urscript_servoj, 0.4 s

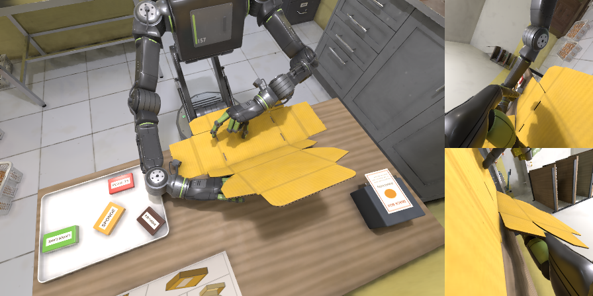R joints 65 22 -33 34 113 -62 -110, 719 -170 815, 60 42 -68, 2 84 54, 30, tips 55 104 74, 27 143 97, 4 153 102, -18 145 97, -40 121 87. L joints 63 21 -56 91 90 -49 -50, 515 -87 860, 34 -46 -82, 15 89 -44, 96, tips 13 10 122, 24 -106 124, 6 -106 125, -10 -40 66, -21 -39 60. Torso joints 247. Base. Camera 840 -239 1447, -43 17 -89, 35 94 1
servoj([1.1408, 0.3800, -0.5778, 0.5977, 1.9691, -1.0892, -1.9182]) # right
rq_move(176) # right
set_thumb([0.055, 0.104, 0.074]) # right
set_index([0.027, 0.143, 0.097]) # right
set_middle([0.004, 0.153, 0.102]) # right
set_ring([-0.018, 0.145, 0.097]) # right
set_little([-0.040, 0.121, 0.087]) # right
servoj([1.1059, 0.3700, -0.9842, 1.5915, 1.5688, -0.8568, -0.8780]) # left
rq_move(0) # left
set_thumb([0.013, 0.010, 0.122]) # left
set_index([0.024, -0.106, 0.124]) # left
set_middle([0.006, -0.106, 0.125]) # left
set_ring([-0.010, -0.040, 0.066]) # left
set_little([-0.021, -0.039, 0.060]) # left
set_torso([0.247])
set_base([0.000, 0.000, 0.0000])

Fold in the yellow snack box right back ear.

servoj([1.1841, 0.4979, -0.6206, 0.6131, 1.9381, -1.2775, -1.6842]) # right
set_thumb([0.056, 0.104, 0.074]) # right
set_index([0.026, 0.144, 0.097]) # right
set_middle([0.004, 0.153, 0.101]) # right
set_ring([-0.018, 0.145, 0.098]) # right
set_little([-0.040, 0.124, 0.084]) # right
servoj([1.0833, 0.3510, -0.9735, 1.5374, 1.6195, -0.8647, -0.9057]) # left
set_thumb([0.019, 0.008, 0.123]) # left
set_middle([0.006, -0.106, 0.126]) # left
set_ring([-0.010, -0.040, 0.067]) # left
